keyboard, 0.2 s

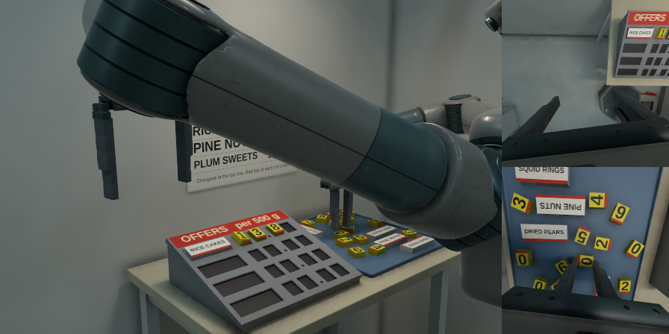R 261 464 1375, 0 100 0, -84 0 -55, 37. L -162 174 739, 0 100 0, 68 0 73, 128. Base. Camera 510, 0 20 98, 100 2 0

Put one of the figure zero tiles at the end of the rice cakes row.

R> s1 z13
